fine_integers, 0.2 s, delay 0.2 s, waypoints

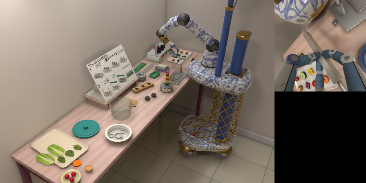R 377 0 979, -59 -21 -78, 73 27 -63, 9, tips 0 -9 143, 13 6 145, -13 6 145. Base. Camera -566 2096 2074, 46 -70 -55, -84 -55 0
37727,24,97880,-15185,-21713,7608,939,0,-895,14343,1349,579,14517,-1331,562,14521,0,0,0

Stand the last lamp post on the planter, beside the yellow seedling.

37688,45,100110,-15133,-21651,7693,0,0,-596,14245,-188,227,13779,223,162,13720,-5,3,1
